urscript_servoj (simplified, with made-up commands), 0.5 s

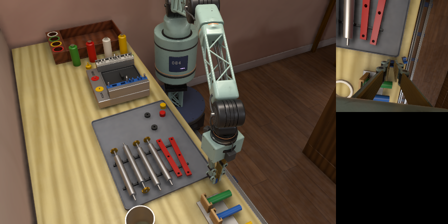R joints -1 64 49 0 67 159, 1082 10 37, 0 0 -100, -36 93 0, 14. Torso joints 34. Base. Camera 1701 -249 980, -73 8 -68, 11 99 0
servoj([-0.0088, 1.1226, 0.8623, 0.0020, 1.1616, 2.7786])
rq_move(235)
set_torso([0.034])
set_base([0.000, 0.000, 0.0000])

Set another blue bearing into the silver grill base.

servoj([-0.0088, 1.1108, 0.8541, 0.0021, 1.1813, 2.7786])
rq_move(254)
set_base([0.000, 0.000, -0.0001])
